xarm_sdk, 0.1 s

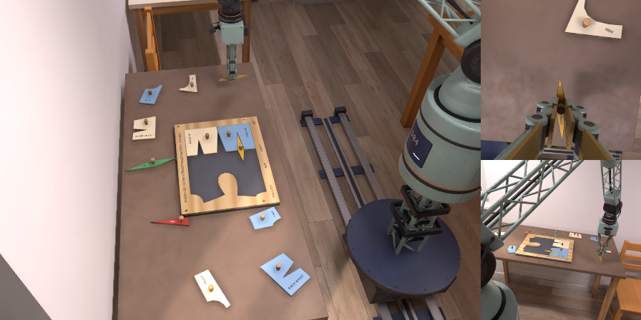R 697 -484 86, 0 0 -100, -5 -100 0, 12. Camera 879 926 1123, -10 -67 -74, -99 15 0
arm.set_servo_cartesian([697.5, -484.2, 85.8, 179.8, -0.1, -2.6])
arm.set_gripper_position(56)

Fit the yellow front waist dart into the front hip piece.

arm.set_servo_cartesian([716.1, -441.4, 85.8, 179.8, -0.1, 6.9])
arm.set_gripper_position(34)
